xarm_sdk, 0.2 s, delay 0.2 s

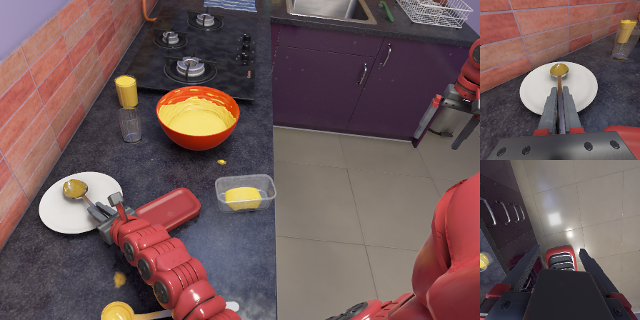R 665 -120 239, -1 0 -100, -31 -95 0, 80. L 488 707 40, 58 72 -39, 78 -62 0, 11. Camera 3 393 743, 71 -3 -70, 5 -99 10
right.set_servo_cartesian([664.9, -119.9, 239.0, 180.0, 0.4, -18.0])
right.set_gripper_position(850)
left.set_servo_cartesian([487.6, 706.6, 40.4, 179.5, -67.3, 51.8])
left.set_gripper_position(112)

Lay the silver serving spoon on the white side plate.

right.set_servo_cartesian([664.9, -120.3, 238.9, 180.0, 0.4, -18.0])
left.set_servo_cartesian([487.0, 706.8, 34.9, 179.5, -67.3, 51.9])
left.set_gripper_position(0)
